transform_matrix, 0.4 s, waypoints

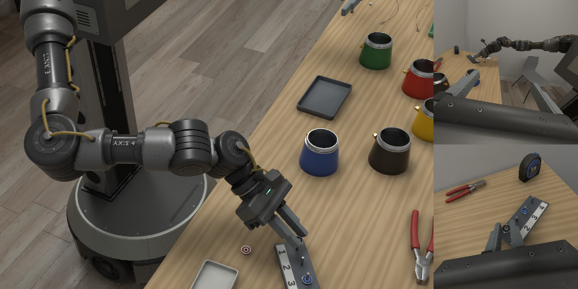R 704 -410 53, 76 -6 -64, -8 -100 0, 18. L 549 109 254, -18 -97 -17, -98 17 5, 110. Camera 864 -1015 860, -35 64 -68, 89 46 -2
right matrix: 0.640 -0.083 0.764 0.704 -0.054 -0.997 -0.064 -0.410 0.767 0.000 -0.642 0.053; gripper: 0.018
left matrix: 0.015 -0.984 -0.179 0.549 -0.177 0.174 -0.969 0.109 0.984 0.046 -0.172 0.254; gripper: 0.110

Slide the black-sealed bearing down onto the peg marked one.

right matrix: 0.640 -0.083 0.764 0.704 -0.054 -0.997 -0.064 -0.410 0.767 0.000 -0.642 0.048; gripper: 0.000
left matrix: 0.014 -0.984 -0.179 0.549 -0.177 0.174 -0.969 0.109 0.984 0.045 -0.172 0.254
